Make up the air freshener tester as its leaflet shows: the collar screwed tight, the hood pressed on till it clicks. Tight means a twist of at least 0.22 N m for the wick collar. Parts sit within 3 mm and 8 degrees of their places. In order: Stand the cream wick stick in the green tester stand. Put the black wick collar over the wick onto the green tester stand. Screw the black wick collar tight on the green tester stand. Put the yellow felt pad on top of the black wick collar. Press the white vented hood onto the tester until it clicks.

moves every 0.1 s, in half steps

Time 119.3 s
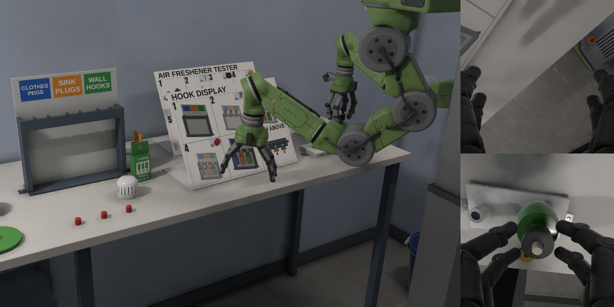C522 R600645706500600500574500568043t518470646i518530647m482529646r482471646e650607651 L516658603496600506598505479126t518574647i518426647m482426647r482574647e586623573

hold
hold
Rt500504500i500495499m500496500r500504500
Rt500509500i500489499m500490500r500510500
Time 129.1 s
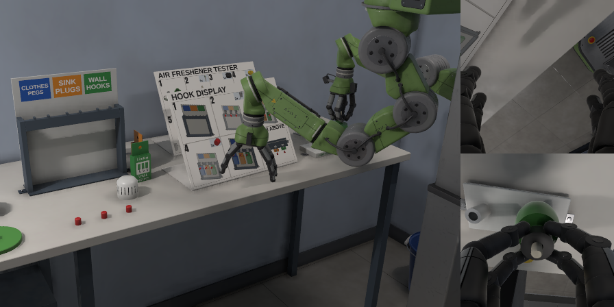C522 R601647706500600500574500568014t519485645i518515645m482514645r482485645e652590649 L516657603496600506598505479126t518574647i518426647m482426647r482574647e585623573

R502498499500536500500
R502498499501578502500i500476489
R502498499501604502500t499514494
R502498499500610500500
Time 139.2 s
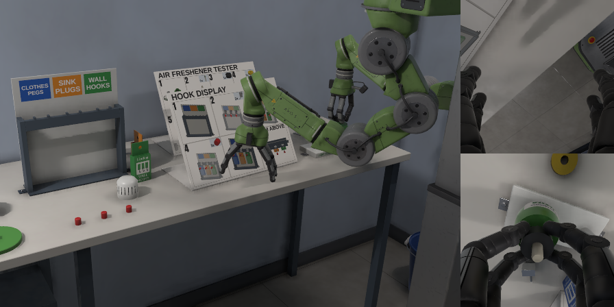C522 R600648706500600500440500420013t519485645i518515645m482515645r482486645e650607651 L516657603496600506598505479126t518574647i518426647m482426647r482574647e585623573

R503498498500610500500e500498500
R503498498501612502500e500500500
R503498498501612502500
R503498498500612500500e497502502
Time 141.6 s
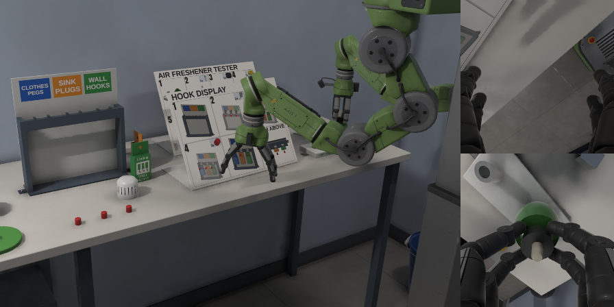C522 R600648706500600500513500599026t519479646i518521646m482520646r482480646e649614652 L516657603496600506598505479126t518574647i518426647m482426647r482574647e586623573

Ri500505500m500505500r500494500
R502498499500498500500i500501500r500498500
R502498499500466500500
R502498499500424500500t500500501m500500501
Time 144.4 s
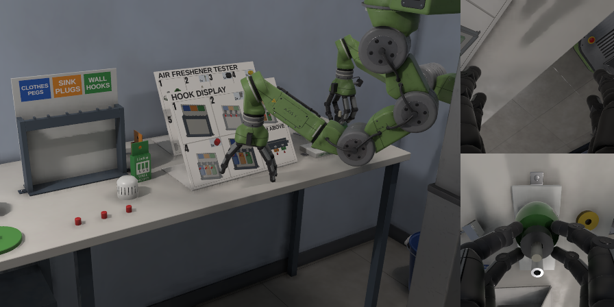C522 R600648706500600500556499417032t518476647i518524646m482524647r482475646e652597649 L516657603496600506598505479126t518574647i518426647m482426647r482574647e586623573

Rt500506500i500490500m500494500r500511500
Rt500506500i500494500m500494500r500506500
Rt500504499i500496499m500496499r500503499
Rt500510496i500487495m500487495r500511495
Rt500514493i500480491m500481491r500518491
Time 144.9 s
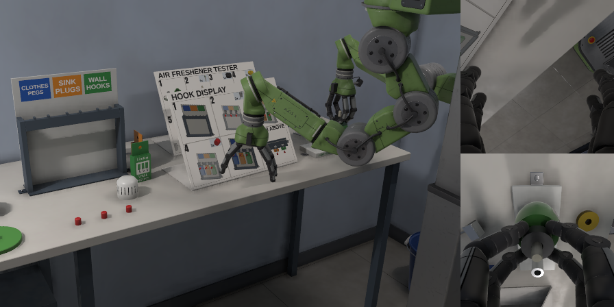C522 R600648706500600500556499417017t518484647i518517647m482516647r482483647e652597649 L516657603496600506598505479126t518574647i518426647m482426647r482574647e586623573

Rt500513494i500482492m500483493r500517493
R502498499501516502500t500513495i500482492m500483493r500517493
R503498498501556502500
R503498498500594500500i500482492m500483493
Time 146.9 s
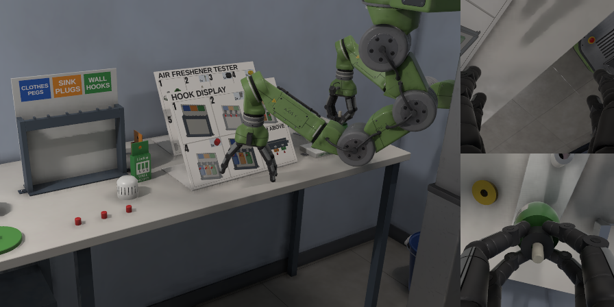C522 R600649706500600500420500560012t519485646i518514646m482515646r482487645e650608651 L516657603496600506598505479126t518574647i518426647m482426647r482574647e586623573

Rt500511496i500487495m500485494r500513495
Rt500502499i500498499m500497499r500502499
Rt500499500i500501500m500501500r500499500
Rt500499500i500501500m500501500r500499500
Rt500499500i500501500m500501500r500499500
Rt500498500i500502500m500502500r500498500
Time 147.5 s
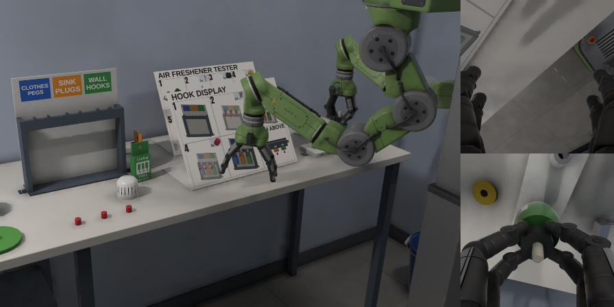C522 R600648706500600500420500560017t519483647i518516646m482518646r482484646e650608651 L516657603496600506598505479126t518574647i518426647m482426647r482574647e586623573

Rt500493500i500508500m500507500r500492500
Rt500485500i500515500m500514500r500484500
R503498498t500485500i500519500m500515500r500480500
Rt500491500i500512500m500510500r500488500
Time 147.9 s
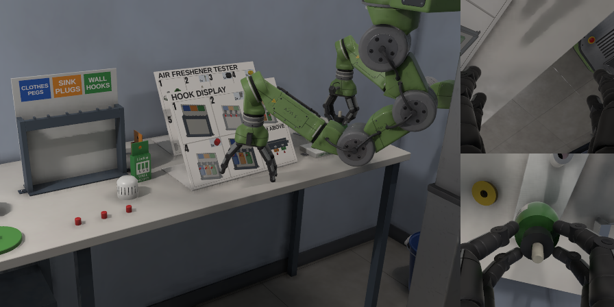C522 R600648706500600500421500561044t519469647i518529646m482529647r482470646e650608651 L516657603496600506598505479126t518574647i518426647m482426647r482574647e586623573

Ri500505500r500496500
hold
R502498499500484500500
R502498499500442500500
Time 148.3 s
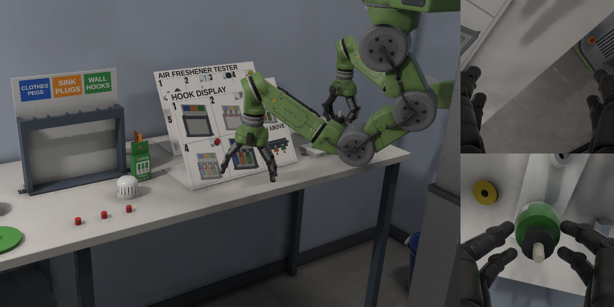C522 R601648706500600500418500558052t519466647i518535646m482534647r482466646e650608651 L516657603496600506598505479126t518574647i518426647m482426647r482574647e586623573

R502500499500404500500
R502500499500388500500
R502498499500386500500
R502498499500384500500
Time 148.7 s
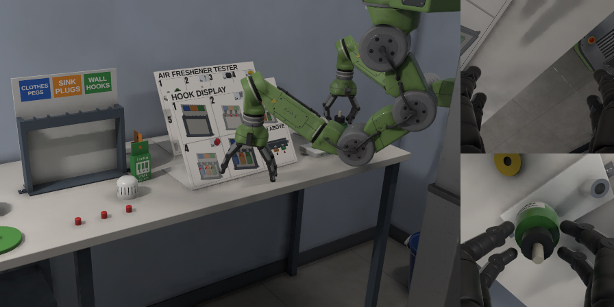C522 R600648706500600500401500488052t519466647i518534646m482534647r482466646e651604650 L516657603496600506598505479126t518574647i518426647m482426647r482574647e586623573

R502498499500384500500
R503500500500386500500
R503498500500386500500
R503498498500386500500
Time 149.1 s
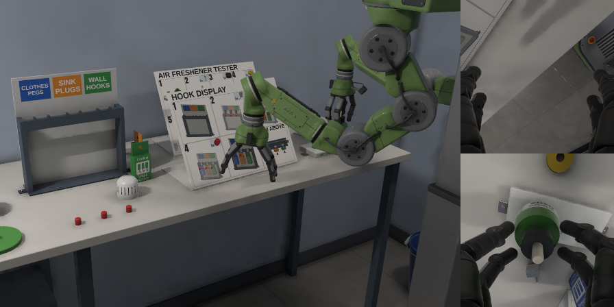C522 R600648706500600500442500419052t519466647i518534646m482534647r482466646e651601650 L516657603496600506598505479126t518574647i518426647m482426647r482574647e586623573

R503498498500384500500
R502500499500384500500
R502498499500386500500
R502498499500386500500e500496500
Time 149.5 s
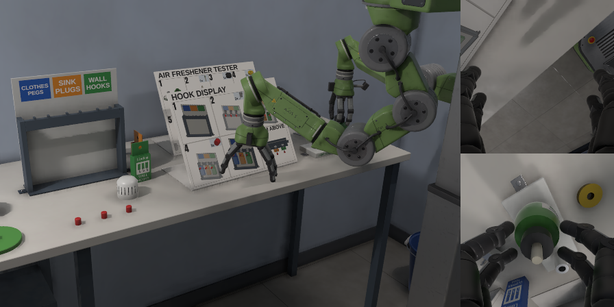C522 R600648706500600500520500402052t519466647i518534646m482534647r482466646e652597649 L516657603496600506598505479126t518574647i518426647m482426647r482574647e586623573

R502498499500386500500e498506501
R502500499500386500500
R502498499500384500500e500498500
R503498498500384500500e500502500
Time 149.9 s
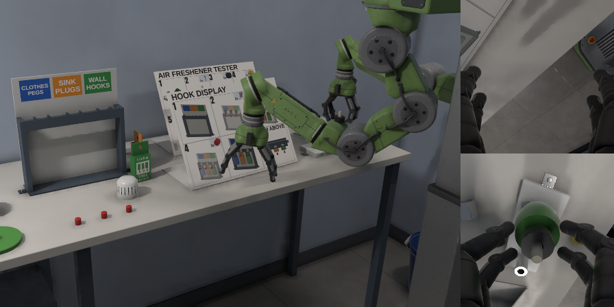C522 R600648706500600500586499448052t519466647i518534646m482534647r482466646e652597649 L516657603496600506598505479126t518574647i518426647m482426647r482574647e585623573

R503498498500386500500
R502498499500386500500e500500500
R502500499500384500500e498506501
R503498500500384500500
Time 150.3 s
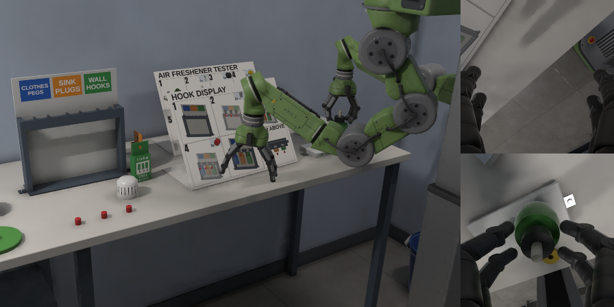C522 R600648705501600500596499528052t519466647i518534646m482534647r482466646e652597649 L516658603496600506598505479126t518574647i518426647m482426647r482574647e585623573

R503498500500402500500
R502498499501444502500
hold
hold
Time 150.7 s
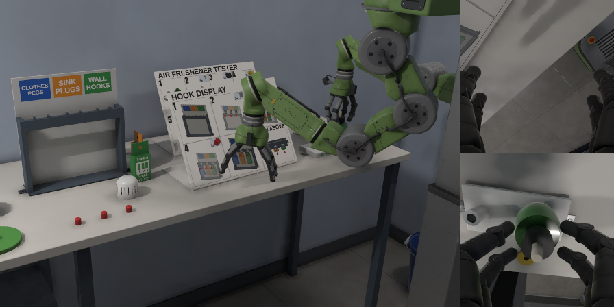C522 R600648706500600501574500567052t519466647i518534646m482534647r482466646e652596649 L516657603496600506598505479126t518574647i518426647m482426647r482574647e585623573

hold
R503484498t500496500i500504500m500505500r500496500
R503466498502500503500t500490500i500509500m500510500r500490500
R503456498510500510500i500509500
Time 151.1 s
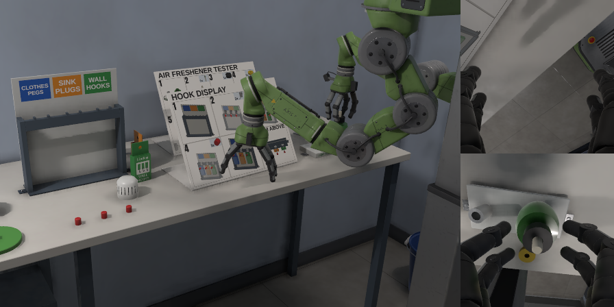C522 R600645706499600501574500567060t519462647i518538646m482538647r482463646e652594648 L516657603496600506598505479126t518574647i518426647m482426647r482574647e585623573

R505456496519500516500
R509458486526498518500
R516464474529496519500
R523480456530492520500m500501500
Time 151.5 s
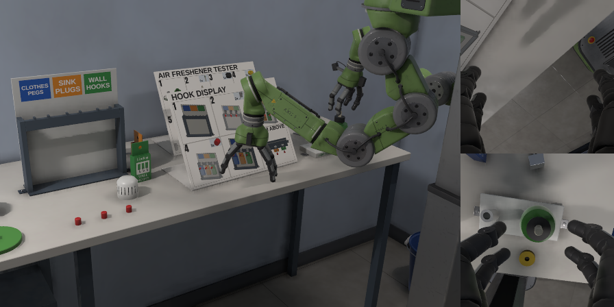C522 R601637703487598518573498568071t519456647i518544646m482543647r482456646e660601639 L516657603497600506598505479126t518574647i518426647m482426647r482574647e585623573

R529496444531490519500
R532506439530490520500
R532516439526492523500
R532550445523494525500
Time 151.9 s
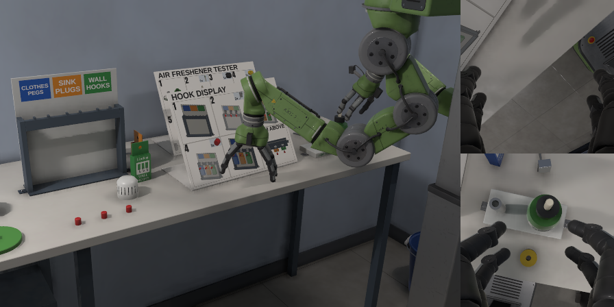C522 R607637692470588536569494572071t519456647i518544646m482544647r482456646e677612621 L516657603497600506598505479126t518574647i518426647m482426647r482574647e585623573

R528584450520496527500
R524594455517496527500
R523588456514496527500
R520572463512498523500
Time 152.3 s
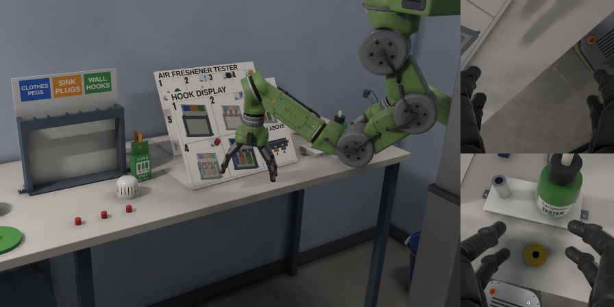C522 R612655682452574546568498573071t519456647i518544646m482544647r482456646e696621603 L516657603496600506598505479126t518574647i518426647m482426647r482574647e585623573

R514556472509500519500
R508532484504500512500
hold
hold
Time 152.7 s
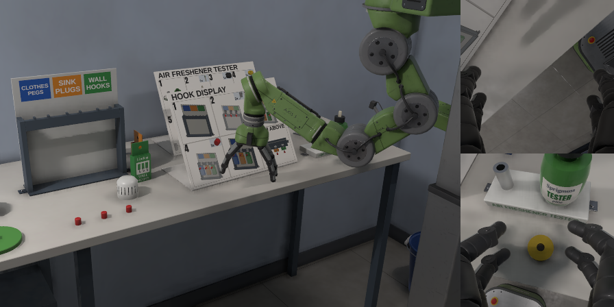C522 R613660679447570549568501573071t519456647i518544646m482544647r482456646e703621597 L517657603496600506598505479126t518574647i518426647m482426647r482574647e585623573

hold
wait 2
R501500502
hold
hold
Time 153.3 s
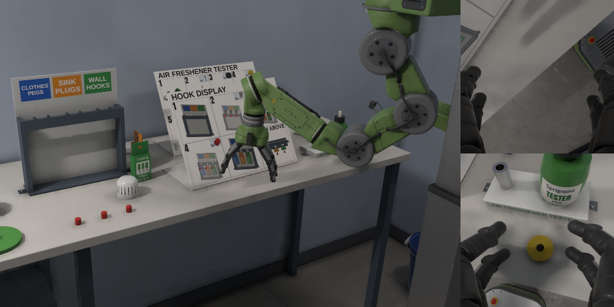C522 R613661680447570548568501573071t519456647i518544646m482544647r482456646e703621597 L517657603496600506598505479126t518574647i518426647m482426647r482574647e585623573

hold
R498514504t500505500i500495500m500495500r500505500
R496528508503500500500
R493536510t500505500i500495500m500495500r500505500
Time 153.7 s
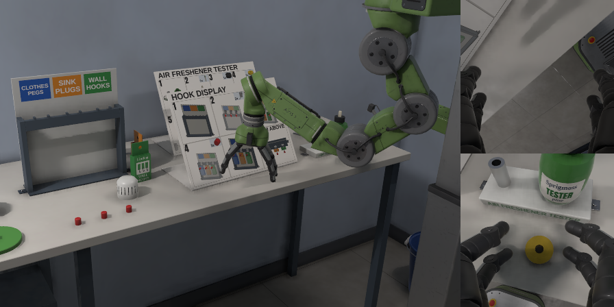C522 R612665681447569549568500573063t519461647i518540646m482540647r482460646e702622598 L517657603496600506598505479126t518574647i518426647m482426647r482574647e585623573

R493536510i500497500m500497500r500503500
R494530509t500509499i500487499m500487499r500513499
R498524507t500503500i500496500m500496500r500504500
Rt500499500i500501500m500501500r500499500
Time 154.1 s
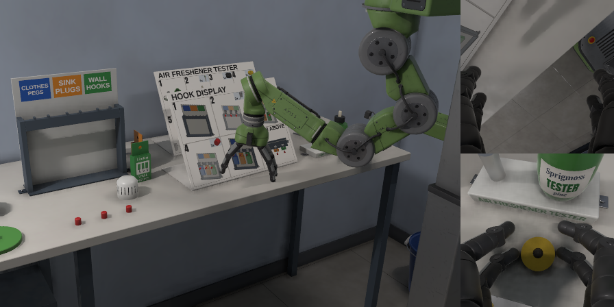C522 R611670683447569550568500573050t519466647i518532646m482532646r482468646e700625599 L516657603496600506598505479126t518574647i518426647m482426647r482574647e585623573

hold
R502504499m500505501r500494501
Rm500504500r500495501
Rm500504500r500495501
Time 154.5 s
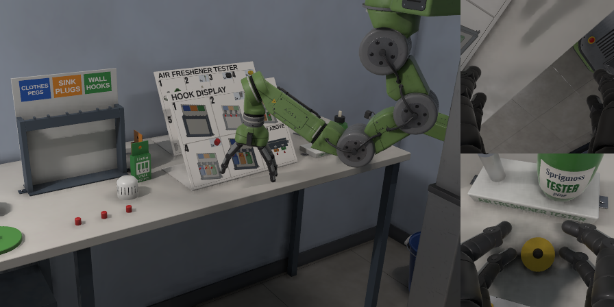C522 R611670683447569550568500573057t519463647i518537646m482536646r482465646e700626599 L517657603496600506598505479126t518574647i518426647m482426647r482574647e585623573

Rt500503500i500497500m500498500r500501501
Rt500509500i500492501m500491501r500508501
Rt500512500i500488500m500488500r500511500
Rt500507500i500493500m500492500r500508500
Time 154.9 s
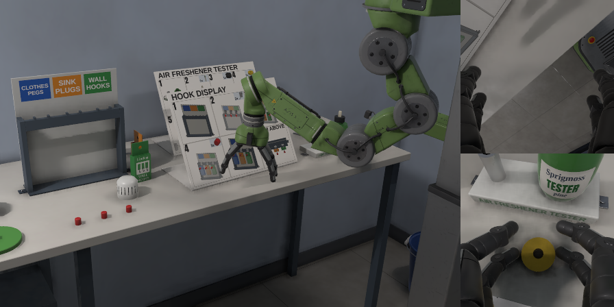C522 R611670683447569549568500573039t519473647i518528647m482529647r482470647e700625599 L517657603496600506598505479126t518574647i518426647m482426647r482574647e585623573

Rt500505498i500492498m500492498r500509498
Rt500510497i500485496m500484496r500517496
Rt500516495i500477492m500476492r500526492
Rt500514495i500480493m500475491r500526491
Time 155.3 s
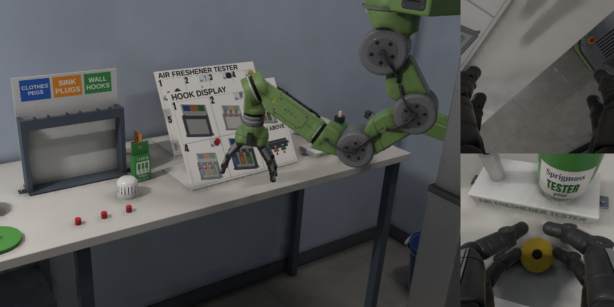C522 R611670683447569549568500573008t519486643i518510641m482526646r482473646e700626599 L516657603496600506598505479126t518574647i518426647m482426647r482574647e585623573

Rt500507497i500489496m500477492r500525492
Rt500488505i500516507m500497501r500504501
Rr500505501
hold
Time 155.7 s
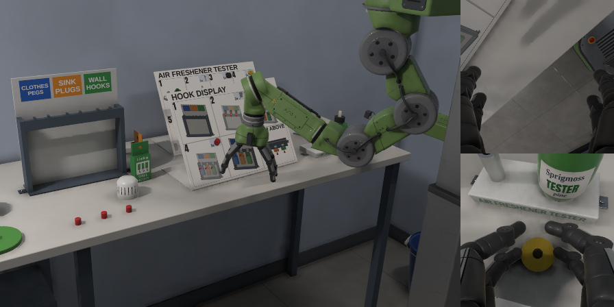C522 R611670683447569549568500573025t519478646i518519646m482528647r482473647e700625599 L517657603496600506598505479126t518574647i518426647m482426647r482574647e585623573

R502502499m500494500r500507500
R502490499i500503500m500493499r500507499
R503474500m500492499r500508499
R501454502m500491498r500508498
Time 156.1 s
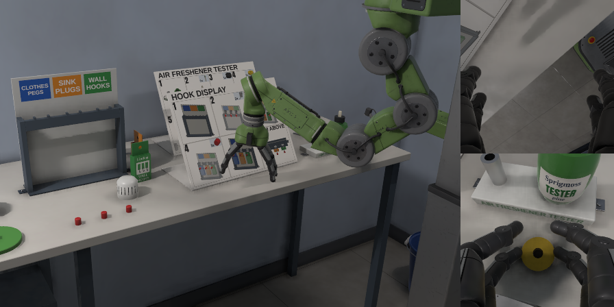C522 R611666683447569549568500573031t519476647i518523647m482528648r482473648e700625599 L516657603496600506598505479126t518574647i518426647m482426647r482574647e585623573

R500448500m500490498r500509498
R500466497m500490497r500510497
R502486499m500489497
Rm500488497r500511497
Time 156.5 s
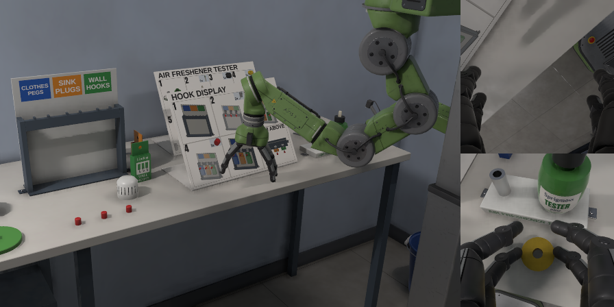C522 R611661683447569549568500573031t519476647i518524647m482527648r482473648e700624599 L517657603496600506598505479126t518574647i518426647m482426647r482574647e585623573

Rm500488497r500512497
R500496500m500487496r500512496
R496474505r500513496e492508506
R494450512m500486496
R490426517m500486496r500514496
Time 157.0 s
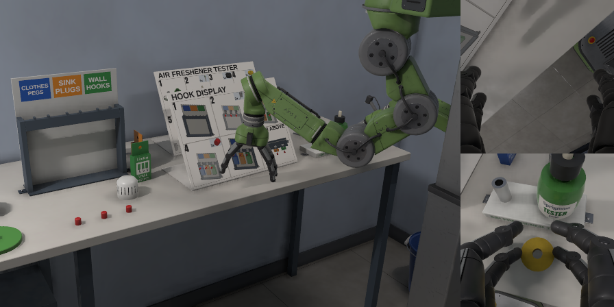C522 R610656684447569549568500573031t519476647i518524647m482527647r482473647e698625600 L517657603496600506598505479126t518574647i518426647m482426647r482574647e585624573

R488410521500502500500r500515496
R488402524m500485496r500516495
R486400525500504500500
R482404530m500484495r500517495
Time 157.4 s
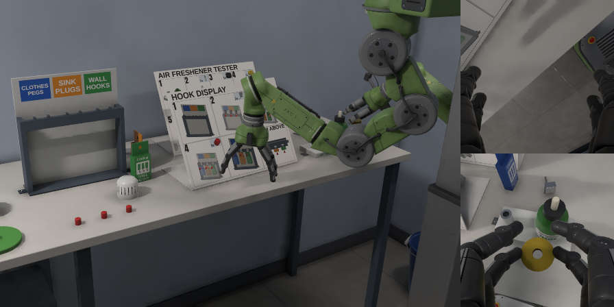C522 R608636689448569550569500572031t519476647i518524647m482527647r482473647e691623607 L516657603496600506598505479126t518574647i518426647m482426647r482574647e585624573

R478416538500504500500m500483495r500517495
R470446557500504500500r500518495
R459480572500506500500m500482495r500518494
R458508575500506500500m500482494r500519494
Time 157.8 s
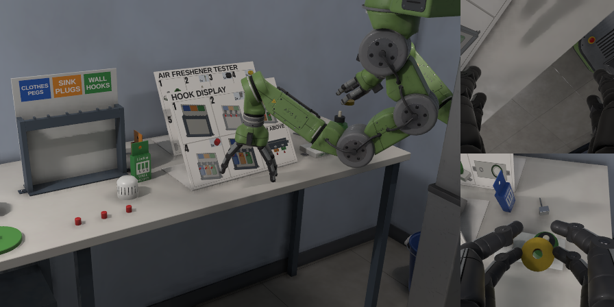C522 R601625700449569552571500570031t519476647i518524647m482527647r482473647e678621620 L516657603496600506598505479126t518574647i518426647m482426647r482574647e585624573

R462526567500506500500m500481494
R472534553r500520494
R480530537501504502500m500480494
R491518519r500521494
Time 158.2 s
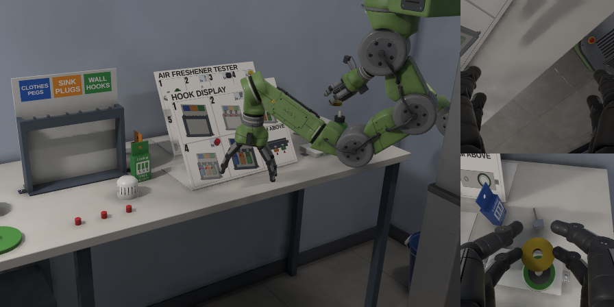C522 R595630711451570553573500568031t519476647i518524647m482527647r482473647e671621628 L516657603496600506598505479126t518574647i518426647m482426647r482574647e585624573

Rm500479493r500521493
Rr500522493
Rm500478493
Rr500523493
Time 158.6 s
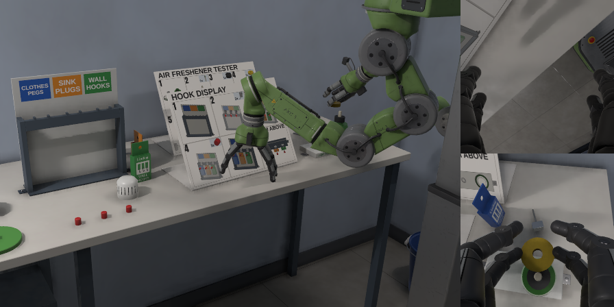C522 R594631713451569553574500567031t519476647i518524647m482526647r482473647e671622628 L516657603496600506598505479126t518574647i518426647m482426647r482574647e585624573

R502502496m500477492r500523492
R511504487r500524492
R521508477m500476492
R526510474r500525492
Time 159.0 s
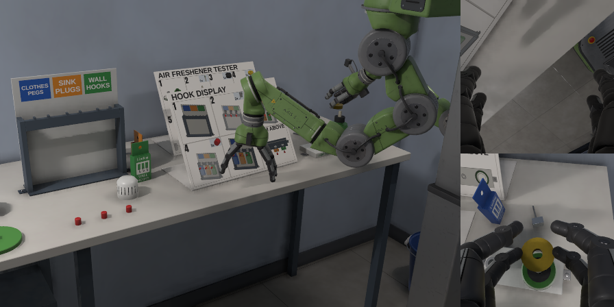C522 R596632711451569553574500567031t519476647i518524647m482526647r482473647e673622626 L516657603496600506598505479126t518574647i518426647m482426647r482574647e585624573

R522514476m500475492
R514516485r500526491
R505518494m500474491
R502520499r500527491
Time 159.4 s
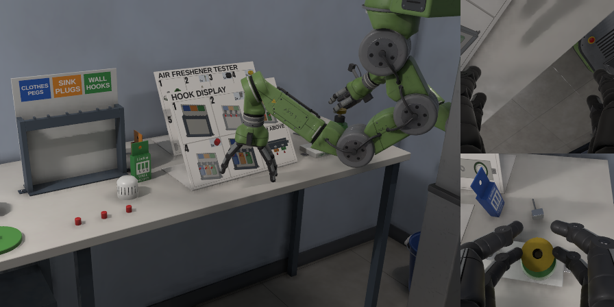C522 R599636707451569553574500567031t519476647i518524647m482526647r482474647e676624622 L516657603496600506598505479126t518574647i518426647m482426647r482574647e585624573

R502522499r500527490
R503522498m500473491r500528490
R503516498m500473490
R502508499m500472490r500529490
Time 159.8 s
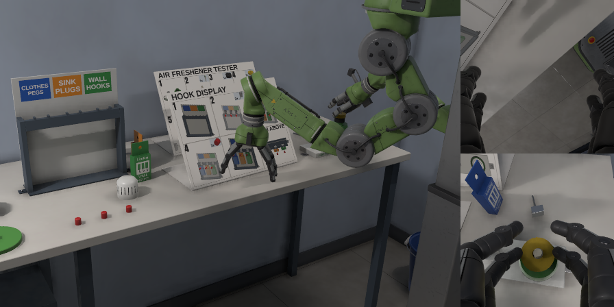C522 R599640707451569554574500567031t519476647i518524647m482526647r482474647e677625621 L516657603496600506598505479126t518574647i518426647m482426647r482574647e585623573

hold
Rm500471490r500530489
hold
Rt500497500i500503500m500473490r500527490
R503502500t500491500i500509500m500479492r500521492
Rt500486500i500514500m500486494r500515494
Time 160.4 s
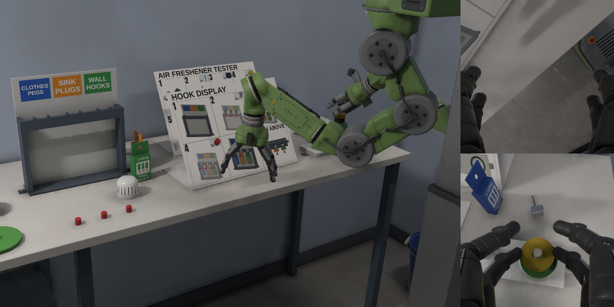C522 R599640707451569553574500567042t519471647i518529647m482526646r482473647e677625621 L516657603496600506598505479126t518574647i518426647m482426647r482574647e585624573

Rt500484500i500517500m500494496r500507496
R502500499t500483500i500518500m500503499r500498498
Rt500485500i500516500m500511501r500491500
Rm500515501r500486501
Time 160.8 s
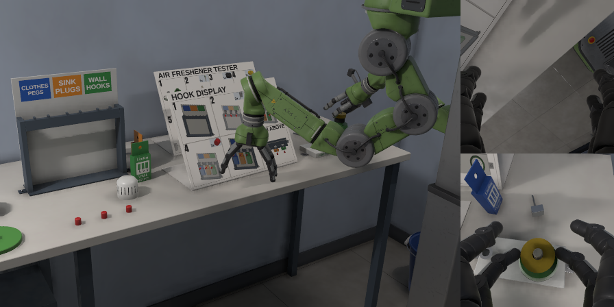C522 R598640708451569553574500567079t519452647i518547647m482530645r482470645e677625621 L516657603496600506598505479126t518574647i518426647m482426647r482574647e585624573

Rm500518501r500482501
Rm500516501r500483501
Rr500488501
Rm500506500r500493500
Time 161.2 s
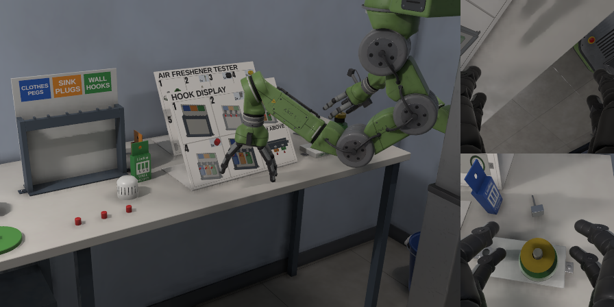C522 R599640708451569553574500567088t519448647i518552647m482550647r482450647e677625621 L516657603496600506598505479126t518574647i518426647m482426647r482574647e585624573

hold
hold
R503498498
hold
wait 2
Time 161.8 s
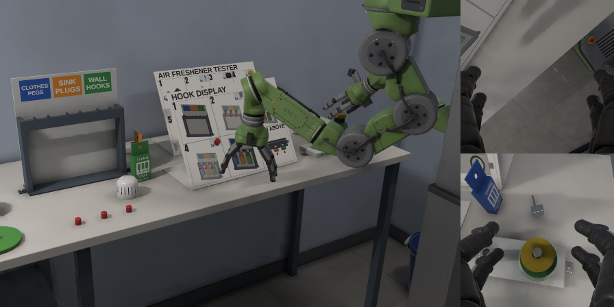C522 R599640707451569553574500567088t519448647i518552647m482552647r482448647e677625621 L516657603496600506598505479126t518574647i518426647m482426647r482574647e585624573

R502480499 L478494496508488504500t500494500i500506500m500506500r500494500
R501464502 L450488492514474509500t500489500i500511500m500511500r500489500e480500503
R499456518500502500500 L425482488519462513500t500489500i500512500m500512500r500488500
R498462538500506500500 L412480488523454515500t500491500i500511500m500511500r500489500
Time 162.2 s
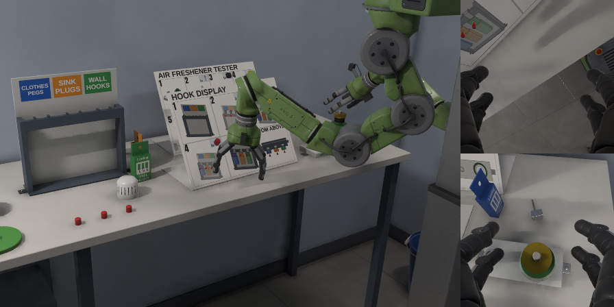C522 R599634709451569554574500567088t519448647i518552647m482552647r482448647e676623623 L507655602490599513599510495112t518564647i518436647m482436647r482564647e581624573

R504466564502510499500 L402478487527450517500t500493500i500511500m500511500r500489500
R514472577500512500500 L399478487529448519500t500495500i500504500m500504500r500496500
R535470576501516502500 L398480485528446522500t500495500i500504500m500504500r500496500
R560466565503520500500 L398482485528446522500t500497500i500501500m500501500r500499500
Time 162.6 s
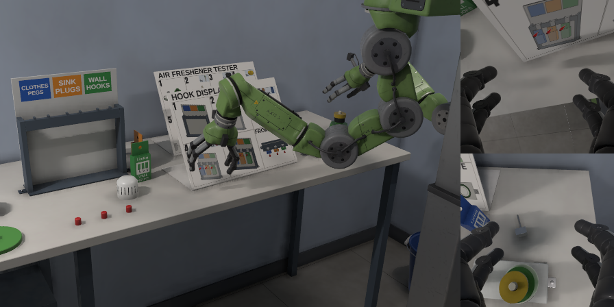C522 R600629722455569557578500562088t519448647i518552647m482552647r482448647e670620632 L489652601475594524594518529096t518557647i518445647m482445647r482555647e573625573

R577464555503524500500 L398484485528446522500t500495501i500516500m500516500r500484500
R581462550501524502500 L399488487530444520500t500501500i500501500m500501500r500499500
R584464548502524499500 L397492488531444522500t500499500i500501500m500501500r500499500
R586464544502522499500 L396496489529444523500t500499499i500495499m500495499r500505499
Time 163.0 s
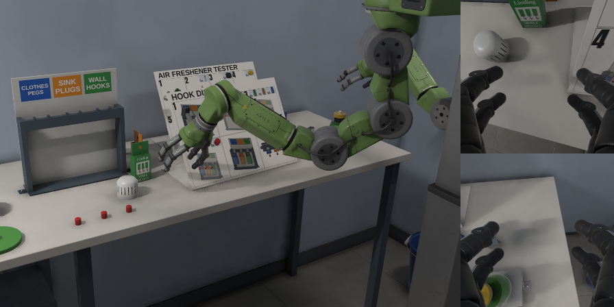C522 R617621735466568565588500547088t519448647i518552647m482552647r482448647e670618636 L464649598451582528569518570088t518554647i518450647m482450647r482550647e566626573

R588464540502522499500 L396498489528446522500
R592464534502522499500 L399498490528446522500i500499500m500499500r500501500e468508506
R594466528500524500500e511486512 L404498491527448520500e466504508
R594466523501522502500 L414500491524452520500e465500510
